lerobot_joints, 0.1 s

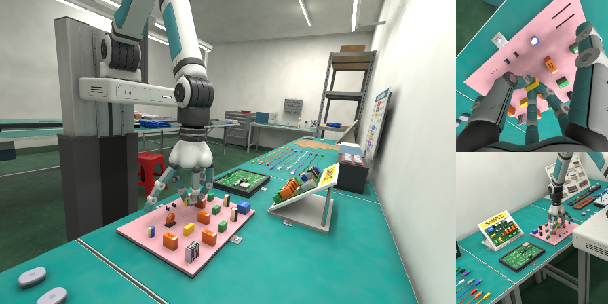R joints 17 49 105 0 26 -17, 548 -149 43, 0 0 -100, 100 -1 0, 9, tips 0 -12 146, 98 -32 140, 7 11 146, -7 10 147, -98 -32 140. Torso joints 781. Base. Camera 850 -523 275, -47 86 -22, 86 50 9
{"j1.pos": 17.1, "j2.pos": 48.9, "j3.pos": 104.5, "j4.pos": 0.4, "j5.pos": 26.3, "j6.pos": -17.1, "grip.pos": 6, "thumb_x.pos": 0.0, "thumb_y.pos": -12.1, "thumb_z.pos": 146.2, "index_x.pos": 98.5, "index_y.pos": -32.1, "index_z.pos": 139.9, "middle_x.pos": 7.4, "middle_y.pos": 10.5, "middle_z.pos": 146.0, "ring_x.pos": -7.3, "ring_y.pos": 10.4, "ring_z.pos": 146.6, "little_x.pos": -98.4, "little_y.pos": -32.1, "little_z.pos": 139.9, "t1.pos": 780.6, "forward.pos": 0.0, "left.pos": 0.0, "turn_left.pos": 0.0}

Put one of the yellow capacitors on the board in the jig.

{"j1.pos": 13.3, "j2.pos": 46.5, "j3.pos": 106.8, "j4.pos": 0.4, "j5.pos": 26.6, "j6.pos": -13.3, "grip.pos": 0, "thumb_x.pos": 0.0, "thumb_y.pos": -8.1, "thumb_z.pos": 144.1, "index_x.pos": 97.6, "index_y.pos": -32.1, "index_z.pos": 140.3, "middle_x.pos": 5.8, "middle_y.pos": 8.0, "middle_z.pos": 145.1, "ring_x.pos": -5.3, "ring_y.pos": 6.8, "ring_z.pos": 144.6, "little_x.pos": -98.4, "little_y.pos": -32.0, "little_z.pos": 139.9, "t1.pos": 780.5, "forward.pos": 0.0, "left.pos": 0.0, "turn_left.pos": 0.0}
